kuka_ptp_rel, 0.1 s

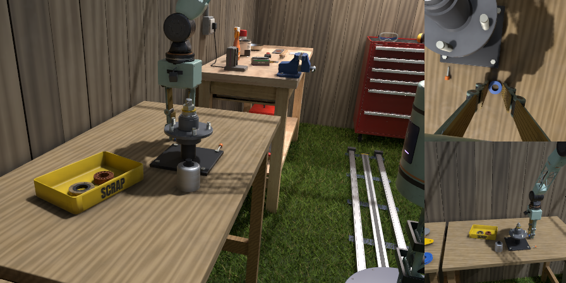R joints -8 54 96 0 30 101, 849 114 26, 0 0 -100, 100 -5 0, 41. Torso joints 229. Base. Camera 423 1234 460, 25 -90 -36, -96 -28 3

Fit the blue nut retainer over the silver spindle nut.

GRIP(5.5)
